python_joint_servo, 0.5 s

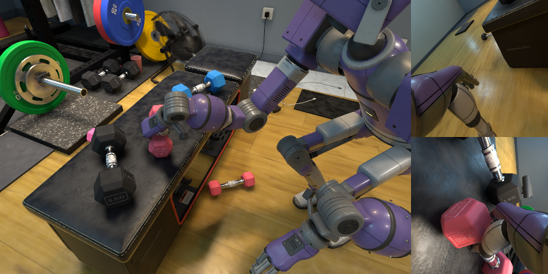R joints 77 4 -5 91 -28 -97 -8, 648 -302 452, -28 -51 -81, 96 -22 -19, 13, tips 24 32 124, 25 54 125, 4 65 126, -13 62 121. L joints 33 26 -6 134 10 -78 23, 479 210 390, 0 0 -100, -100 0 0, 96, tips 15 12 123, 21 -106 124, 4 -106 125, -13 -107 122. Torso joints 12. Camera 737 395 1052, -27 -70 -66, -94 35 0
right.servo_j([1.343, 0.078, -0.086, 1.589, -0.491, -1.698, -0.135])
right.gripper.move(0.013)
right.move_thumb(0.024, 0.032, 0.124)
right.move_index(0.025, 0.054, 0.125)
right.move_middle(0.004, 0.065, 0.126)
right.move_ring(-0.013, 0.062, 0.121)
left.servo_j([0.573, 0.452, -0.113, 2.338, 0.182, -1.370, 0.395])
left.gripper.move(0.096)
left.move_thumb(0.015, 0.012, 0.123)
left.move_index(0.021, -0.106, 0.124)
left.move_middle(0.004, -0.106, 0.125)
left.move_ring(-0.013, -0.107, 0.122)
torso.move(0.012)

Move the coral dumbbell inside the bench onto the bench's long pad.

right.servo_j([1.347, 0.082, -0.078, 1.598, -0.485, -1.712, -0.142])
right.gripper.move(0.028)
right.move_thumb(0.020, 0.023, 0.125)
right.move_index(0.029, 0.067, 0.125)
right.move_middle(0.004, 0.074, 0.126)
right.move_ring(-0.013, 0.072, 0.121)
